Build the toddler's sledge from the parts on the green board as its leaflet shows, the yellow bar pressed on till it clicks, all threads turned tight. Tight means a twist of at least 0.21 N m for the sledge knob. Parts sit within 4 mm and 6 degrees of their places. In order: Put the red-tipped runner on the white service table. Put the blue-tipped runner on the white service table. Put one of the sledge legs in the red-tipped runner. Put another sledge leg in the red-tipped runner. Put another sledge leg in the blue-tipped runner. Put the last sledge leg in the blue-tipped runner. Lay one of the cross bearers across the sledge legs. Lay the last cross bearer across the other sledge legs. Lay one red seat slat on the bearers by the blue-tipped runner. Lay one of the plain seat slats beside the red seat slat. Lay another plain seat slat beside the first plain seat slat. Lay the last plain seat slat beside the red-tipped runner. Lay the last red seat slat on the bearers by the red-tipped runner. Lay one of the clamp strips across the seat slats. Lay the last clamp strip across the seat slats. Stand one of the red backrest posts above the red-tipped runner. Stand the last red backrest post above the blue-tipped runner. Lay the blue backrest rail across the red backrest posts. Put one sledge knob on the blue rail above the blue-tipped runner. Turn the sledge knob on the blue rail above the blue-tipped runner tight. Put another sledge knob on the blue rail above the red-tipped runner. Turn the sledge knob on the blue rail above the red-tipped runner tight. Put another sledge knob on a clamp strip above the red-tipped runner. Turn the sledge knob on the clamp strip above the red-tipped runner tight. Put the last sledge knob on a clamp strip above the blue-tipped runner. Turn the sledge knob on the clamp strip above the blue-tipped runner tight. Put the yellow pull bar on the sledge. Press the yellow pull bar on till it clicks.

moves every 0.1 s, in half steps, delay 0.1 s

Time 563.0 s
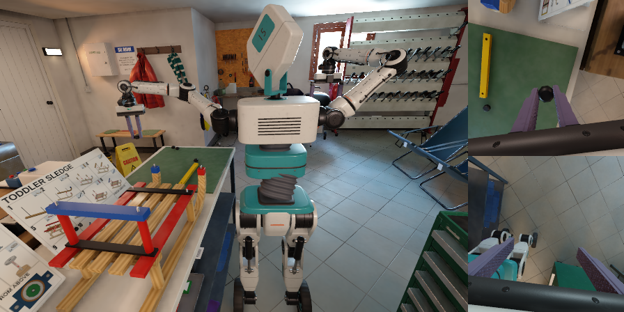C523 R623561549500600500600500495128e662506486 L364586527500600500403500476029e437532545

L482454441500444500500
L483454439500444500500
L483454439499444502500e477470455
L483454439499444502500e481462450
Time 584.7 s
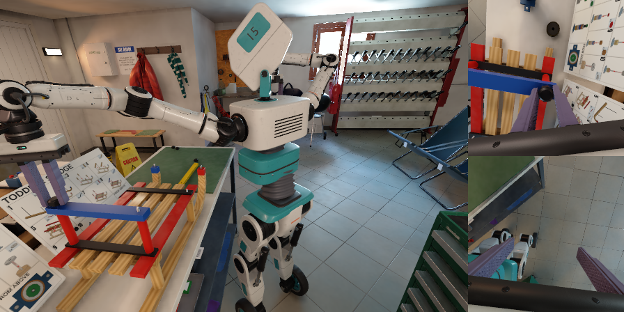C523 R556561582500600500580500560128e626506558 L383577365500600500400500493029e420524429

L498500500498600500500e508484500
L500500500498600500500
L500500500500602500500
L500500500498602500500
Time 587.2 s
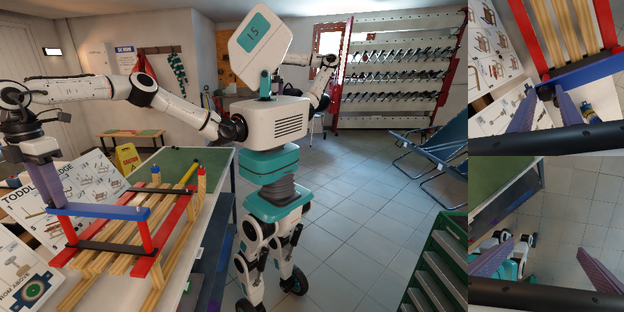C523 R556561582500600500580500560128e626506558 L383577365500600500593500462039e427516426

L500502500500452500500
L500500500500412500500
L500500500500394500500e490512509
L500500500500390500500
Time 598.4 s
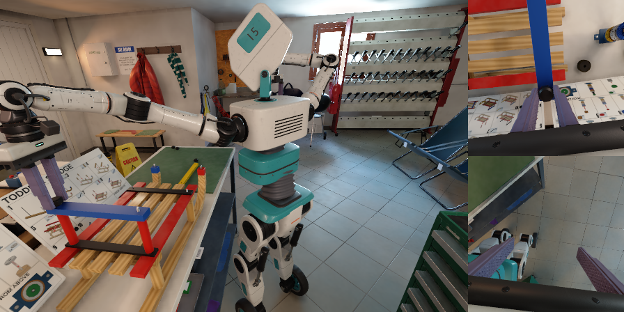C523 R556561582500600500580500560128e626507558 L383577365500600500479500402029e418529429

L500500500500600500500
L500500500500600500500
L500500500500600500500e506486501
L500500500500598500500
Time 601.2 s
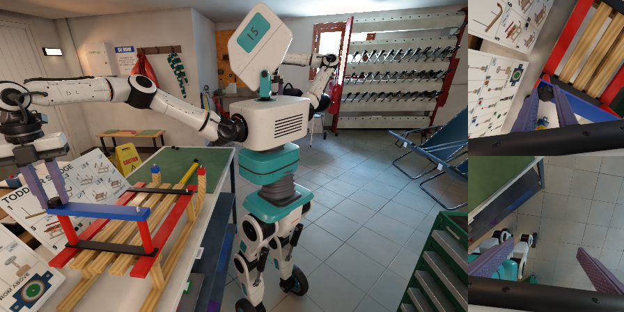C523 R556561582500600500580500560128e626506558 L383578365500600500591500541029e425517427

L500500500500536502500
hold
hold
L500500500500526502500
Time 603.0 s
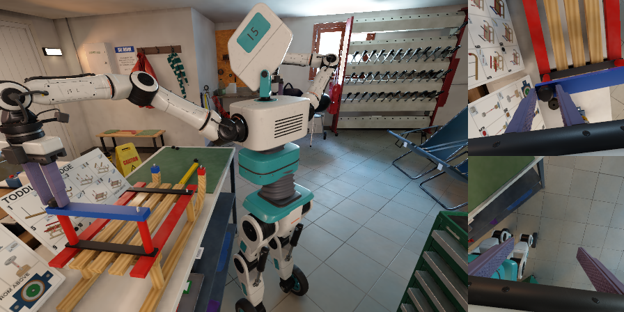C523 R556561582500600500580500560128e626507558 L383577365500600500597500478040e427515426

L500442500e502500491
L500434500e505500485
L500442500e511498477
L500466500e510500483
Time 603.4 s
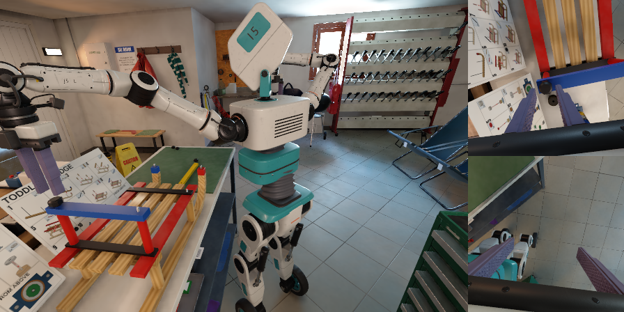C523 R556561582500600500580500560128e626506558 L383567365499600500597501478040e428514424

L500490500500500498500e504502493
hold
L500502500500500500500
hold
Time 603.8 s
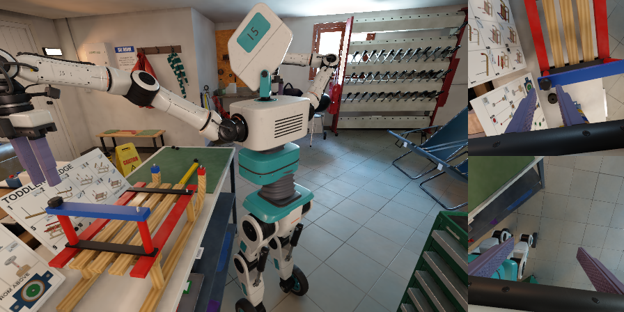C523 R556561582500600500580500560128e626506558 L383562365500600500597500478040e429514422

hold
B500500499
B500500494
B500500484
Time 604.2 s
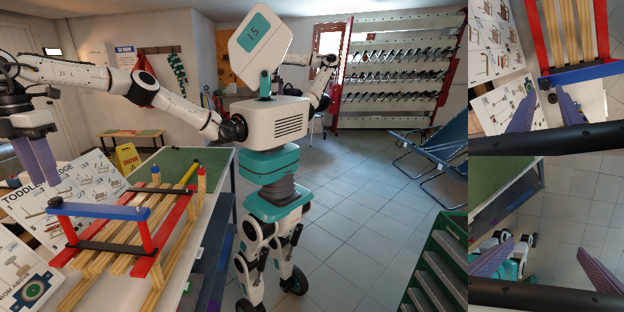C523 R556561582500600500580500560128e626506558 L383563366500600500597500478040e429514422

B500500473
L499498502 B500500462
R502500499 B500500453
L499500503 B500500445
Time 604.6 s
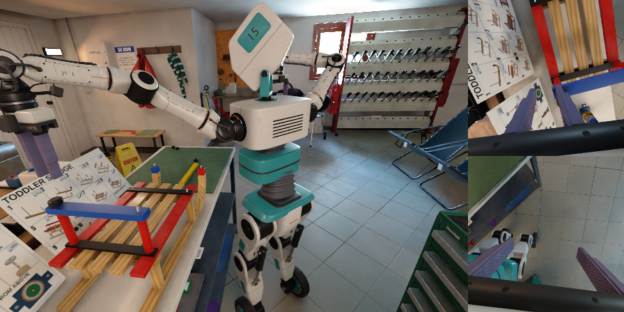C523 R567561580500600500586500551128e636507547 L373562382500600500595500468040e424514436

B500500437
B500500431
R503500501 L501500502 B500500427
L501500502 B500500425
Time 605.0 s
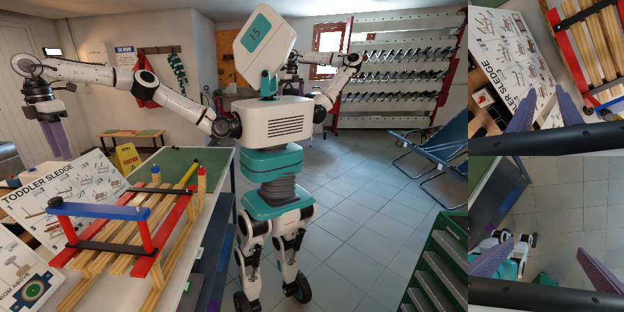C523 R585561574500600500593500536128e646507532 L360563413500600500588500452040e420514455

B500500424
B500500425
B500500427
B500500431
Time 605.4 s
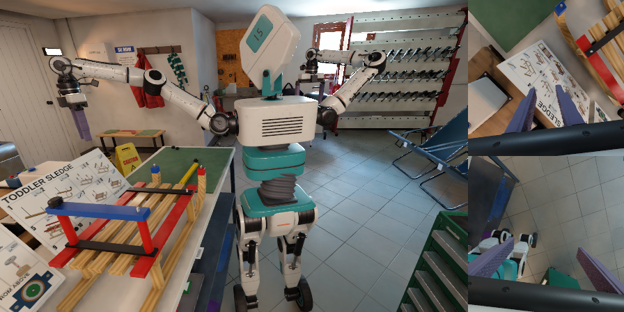C523 R608561562500600500599500513128e658507507 L351563458500600499574500433040e419514485

B500500437
B500500445
L498500499 B500500453
R497500500 B500500462
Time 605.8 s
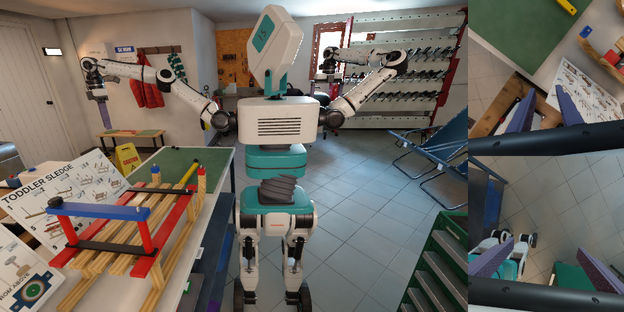C523 R624561547500600500600500493128e662507483 L352562496500600499560500420040e424514509

L499500497 B500500472
B500500483
R499500502 L499500497
hold
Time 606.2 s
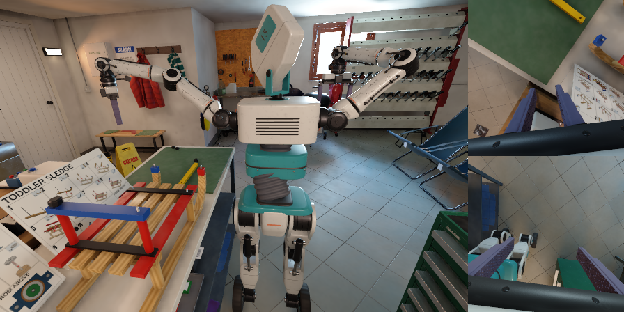C523 R631561540500600500599500484128e662507473 L355562513500600500552500415040e427514519

hold
hold
L500500500
hold
hold
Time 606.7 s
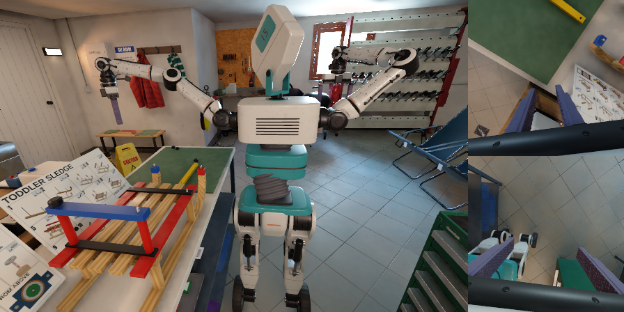C523 R631561540500600500599500484128e662506473 L355562513500600500552500415040e427514519

L518518516500486500500
L540538531500472500500
L557552549500460500500
L571564557500452500500
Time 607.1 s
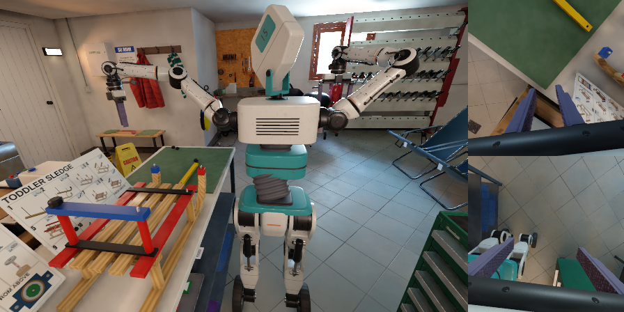C523 R631561540500600500599500484128e662506473 L361568517500600500564500423040e432513527

L576572560500448500500e573510591
L576572560501448498500
L577570558501448498500
L577572558499448497500
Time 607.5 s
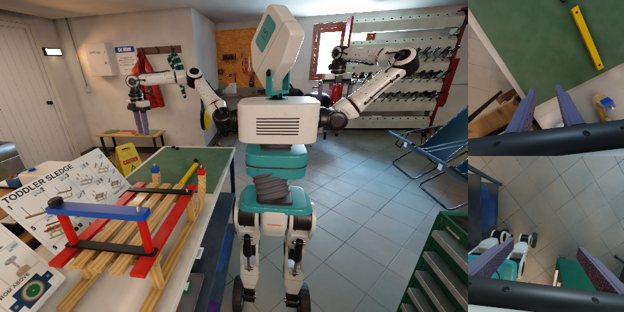C523 R631561540500600500599500484128e662506473 L377584531499600500589501454040e449515547

L576572560499448497500
L576570560501446498500
L576570560501446498500
L576570560501448498500e576542537
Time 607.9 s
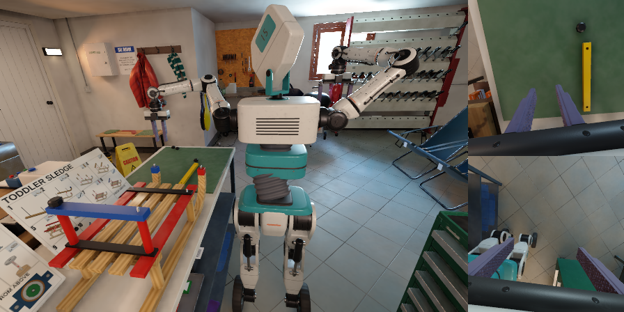C523 R631561540500600500599500484128e662506473 L394600544499600500600501494040e465525562

L576570560500448500500e578540529
L576570560500448500500
L576572560501448498500
L574572559501448498500
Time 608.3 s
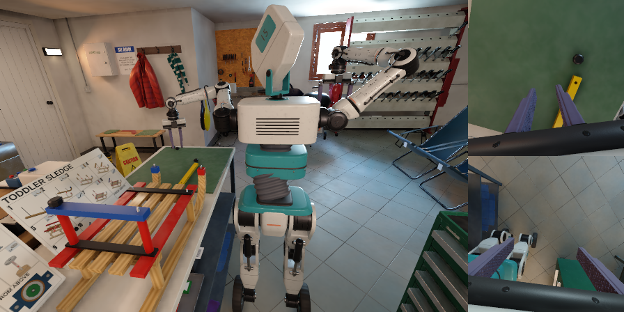C523 R631561540500600500599500484128e662506473 L412616558499600500594501534040e483535569

L575570557501448498500
L572566555501450498500
L556552546501458498500
L540538534501470498500
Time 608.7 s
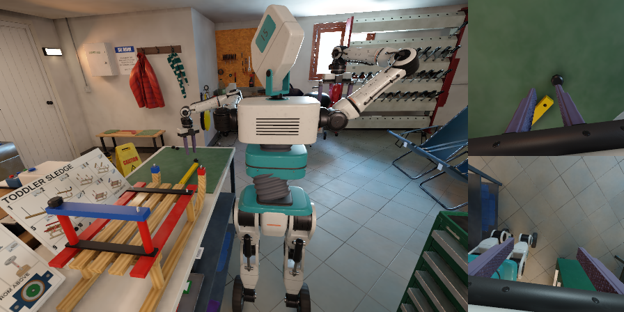C523 R631561540500600500599500484128e662506473 L428632570499600500574501567040e500546570

L522520518
L507506504500496500500
L500500500
hold
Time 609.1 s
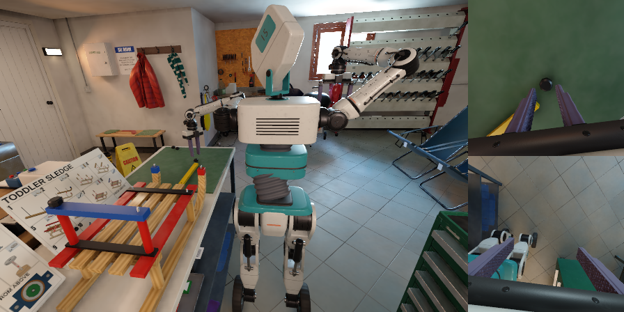C523 R631561540500600500599500484128e662506473 L432635573500600499567501574040e505550570

L499502502502498501500
L498514503502488501500
L495528504501478498500
L495534504501482498500
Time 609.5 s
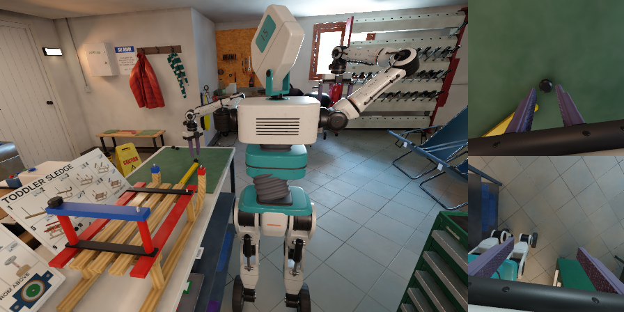C523 R631561540500600500599500484128e662506473 L431638574499600500562500578040e505550570

L498534503500490500500
L500532500e499512502
L500528500
L500518500
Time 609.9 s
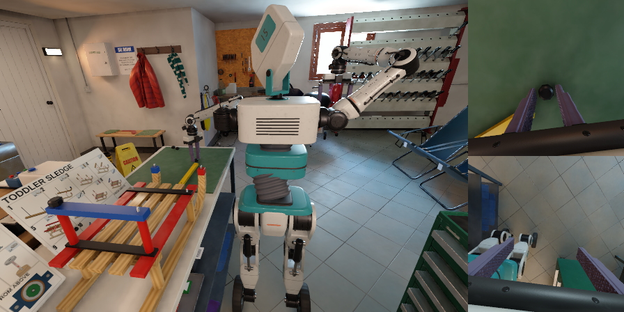C523 R631561540500600500599500484128e662506473 L431645574500600500556500583040e503554571

hold
hold
L500500500500498500460
hold
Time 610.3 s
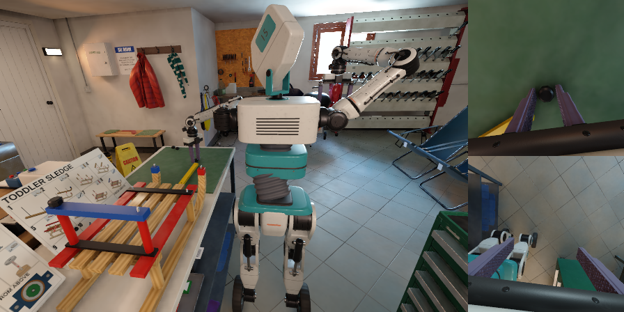C523 R631561540500600500599500484128e662506473 L431646574500600500556500583040e502555571

L500500500
hold
hold
hold
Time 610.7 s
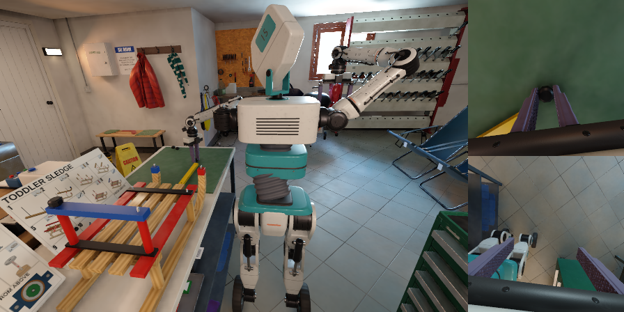C523 R631561540500600500599500484128e662506473 L431646574500600500556500583029e502555571

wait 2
L500476500
L500454500
L500448500
L502454501
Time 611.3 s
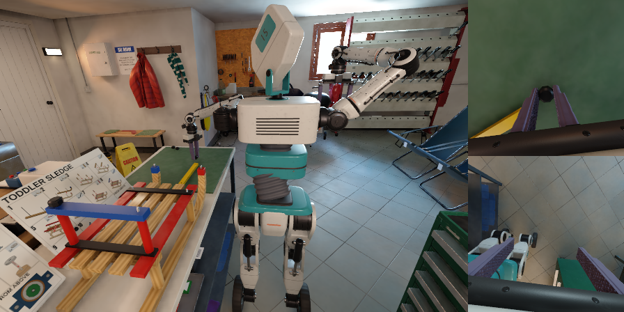C523 R631561540500600500599500484128e662506473 L431638574500600500556500583029e503551570

L501474498
hold
hold
L499500502
L498498499500498500500
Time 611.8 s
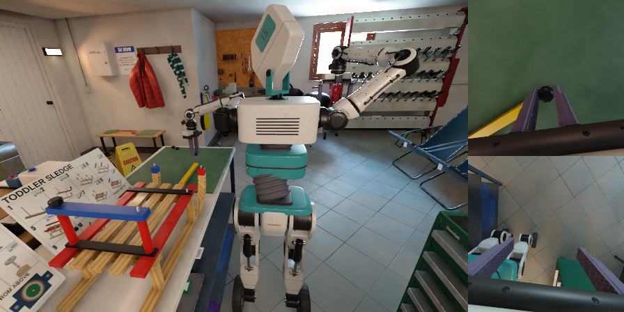C523 R631561540500600500599500484128e662506473 L431635574500600500556500583029e504550570

L496488484500484500500
L492476467500466500500
L488466453500452500500e489476498
L485460447500444500500e485470498
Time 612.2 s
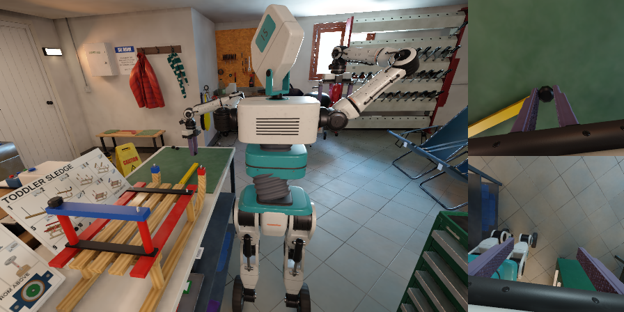C523 R631561540500600500599500484128e662506473 L430632570500600500544500590029e503548570

L486460445500442500500
L486460445500444500500
L486460445500444500500
L486460445498442499500
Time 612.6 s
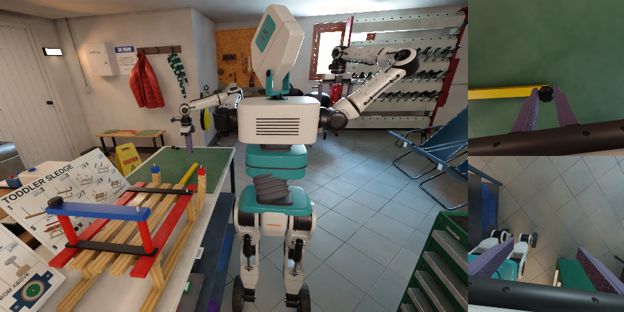C523 R631561540500600500599500484128e662506473 L427623558499600501502499600029e500543569

L485460444498442499500
L485460444500444500500
L486460445500444500500
L486460445498442499500
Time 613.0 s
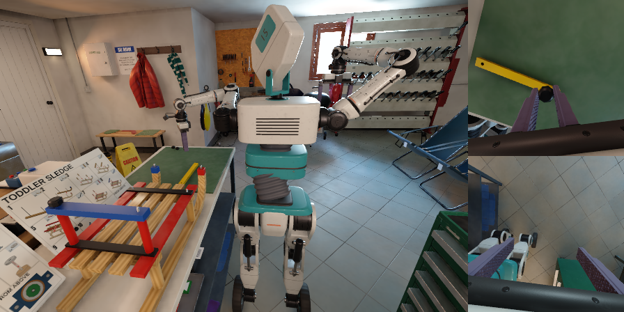C523 R631561540500600500599500484128e662506473 L424614546500600501458499591029e495539569

L486460445498442499500
L485460444500444500500
L485460444500444500500e459482494
L486460445500442500500e457482493
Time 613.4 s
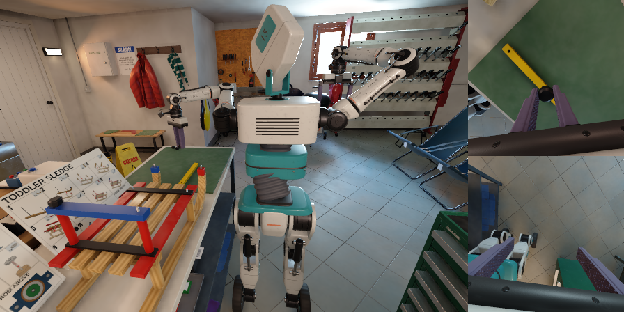C523 R631561540500600500599500484128e662506473 L420605533500600501423499564029e487536569

L485460447498442499500e455490494
L485462447498444499500e453492493
L485462444500444500500
L486460445500444500500
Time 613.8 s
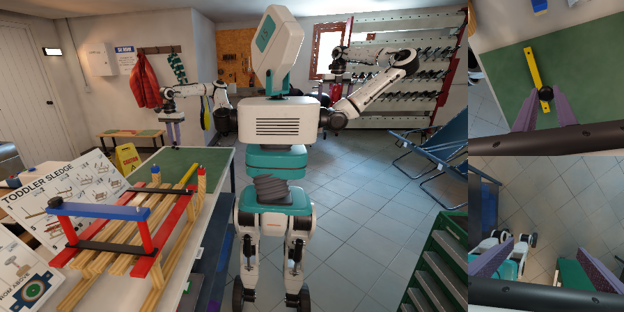C523 R631561540500600500599500484128e662506473 L417596521500600500403500524029e476533567

L486460445500442500500
L485460444498442499500
L485460444498444499500
L486460445500444500500e448486473
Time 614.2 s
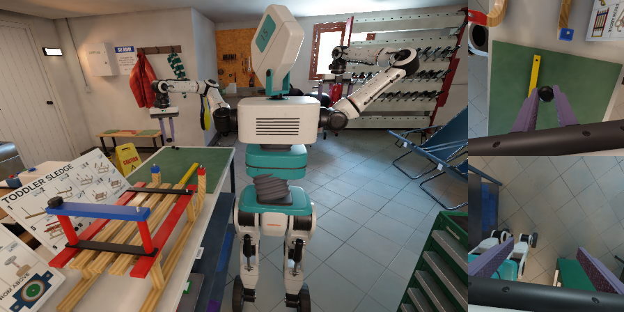C523 R631561540500600500599500484128e662506473 L414587509500600501402500479029e464531564

L486460445500444500500e461466467
L486460445500442500500e461468465
L486460445499442502500e463470464
L485462444497444501500e465468460
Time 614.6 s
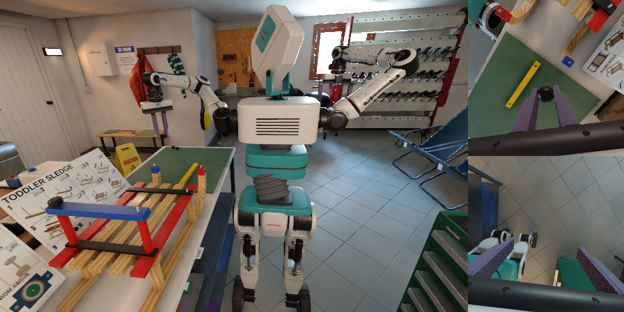C523 R631561540500600500599500484128e662507473 L411578496500600501421501439029e453525556

L486460445498444499500e470464456
L485462447500444500500e471468455
L487468455500452500500e473480463
L493476465498464499500e482486473
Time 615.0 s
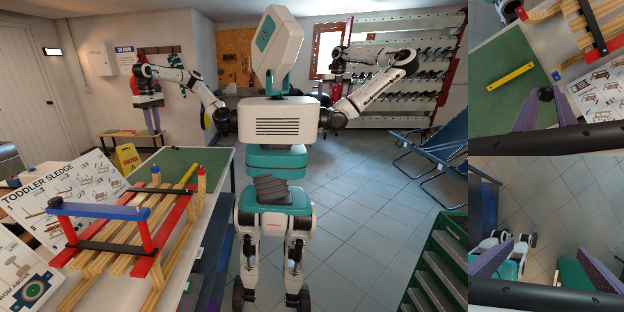C523 R631561540500600500599500484128e662506473 L407569484500600501455501411029e445517547

L495486481497480501500e493490484
L499496495499494502500
hold
L499500502
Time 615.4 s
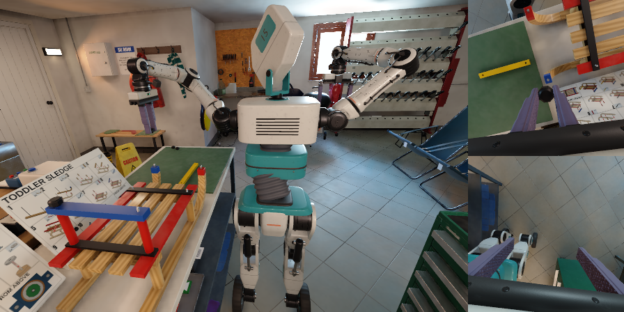C523 R631561540500600500599500484128e662507473 L406566479500600500471500404029e443515543

B500500501
B500500506
B500500516
B500500528
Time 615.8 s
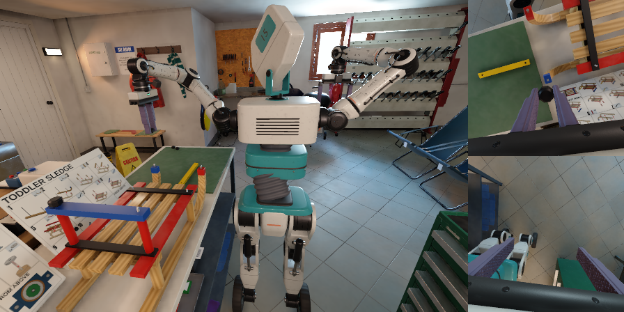C523 R630561541500600500599500485128e662506474 L406566478500600500472500404029e443515542

L499500497 B500500539
R499500502 B500500548
R499500502 B500500557
B500500564
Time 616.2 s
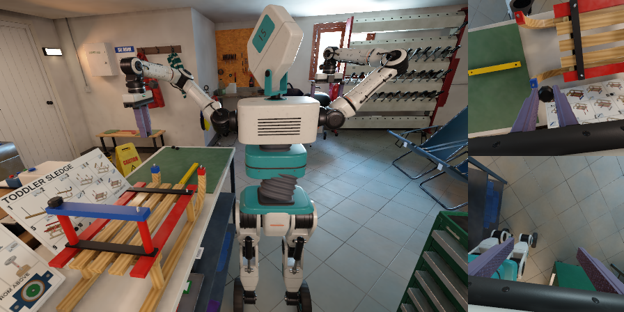C523 R622561550500600500600500496128e661506487 L407566462500600500483500402029e435515530

B500500570
L500500497 B500500573
B500500575
B500500576
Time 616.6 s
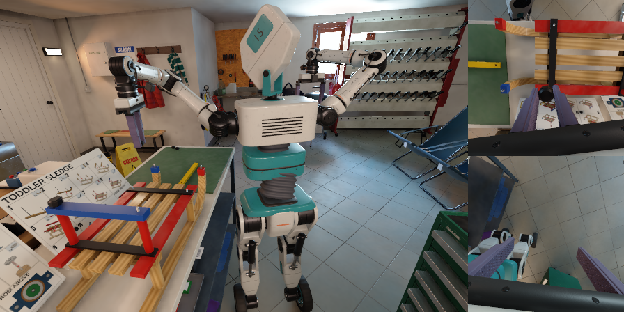C523 R603561565500600500598500517128e655506512 L412566433500600500504500400029e426515505

R498500501 B500500575
B500500571
B500500565
R502500499 B500500559
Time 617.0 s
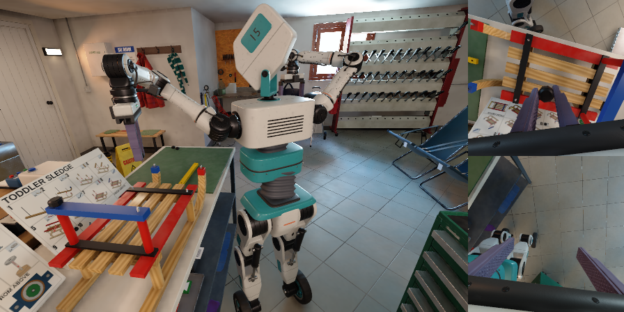C523 R578561577500600500591500542128e640506542 L426566401500600500529500404029e421515471

L501500502 B500500551
B500500542
B500500532
R502500499 L498500501 B500500521
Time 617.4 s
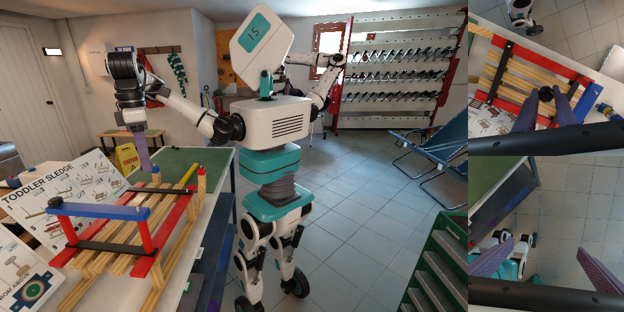C523 R563561581500600500584500554128e631506552 L437566386500600500542500409029e422515457

B500500509
L499500502
hold
hold
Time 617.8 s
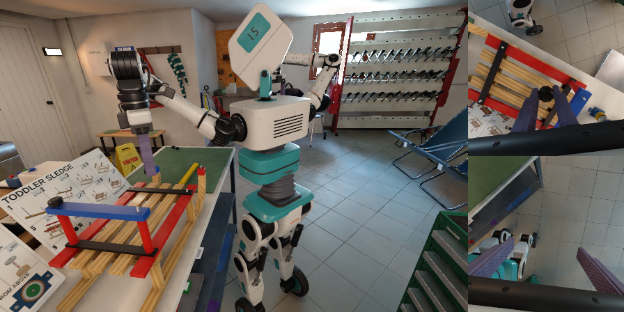C523 R559561582500600500582500557128e629506555 L441566382500600500546500411029e423515453

hold
L500504467
L500508436
L498514416
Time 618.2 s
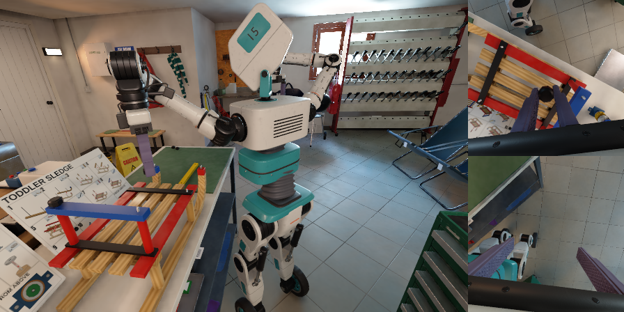C523 R559561582500600500582500557128e629506555 L440566380500600500545500411029e423515451

L498516414
L497514435498498501500
L499510459
L499508471
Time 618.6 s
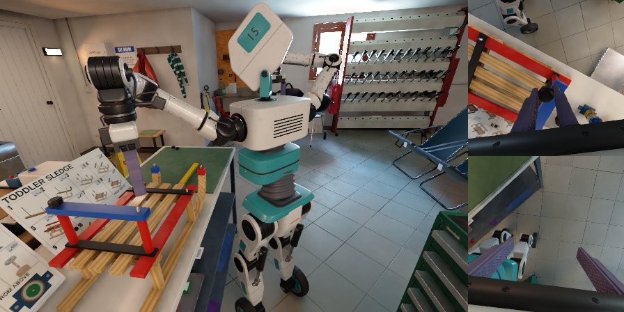C523 R559561581500600500582500557128e629506555 L440569362500600501546501411029e424516434

L500510477e506498484
L501514481
L499516488
L500510494
